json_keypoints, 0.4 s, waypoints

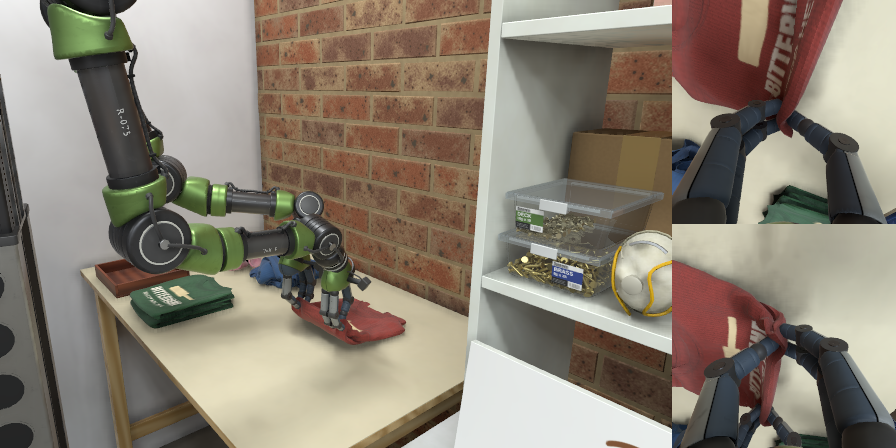R 517 -97 65, 0 0 -100, -87 -50 0, 0, tips 0 -13 144, 12 3 146, -12 2 146. L 486 49 65, 11 3 -99, -88 -46 -11, 0, tips 0 9 144, 12 -9 146, -12 -7 146. Base. Camera 48 -1014 587, 44 86 -27, 89 -45 0
{"right": {"points": [517.3, -96.4, 185.4, 526.0, -91.7, 65.4, 508.7, -101.7, 65.5], "thumb": [0.0, -13.0, 143.5], "index": [11.5, 2.8, 146.1], "middle": [-11.5, 2.4, 146.3]}, "left": {"points": [472.6, 46.0, 183.9, 477.1, 44.7, 63.5, 495.1, 54.0, 65.8], "thumb": [0.0, 9.3, 143.9], "index": [11.5, -9.3, 145.9], "middle": [-11.5, -7.2, 145.7]}, "base": [0.0, 0.0, 0.000]}

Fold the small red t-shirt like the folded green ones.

{"right": {"points": [502.9, -99.5, 151.7, 511.5, -94.8, 31.7, 494.2, -104.7, 31.7], "thumb": [0.0, 15.6, 126.7], "index": [11.5, -21.1, 131.7], "middle": [-11.5, -21.8, 131.2]}, "left": {"points": [469.1, 46.1, 151.9, 462.3, 42.4, 31.8, 480.1, 51.6, 32.2], "thumb": [0.0, -19.8, 125.7], "index": [11.5, 13.1, 134.3], "middle": [-11.5, 16.2, 132.9]}}
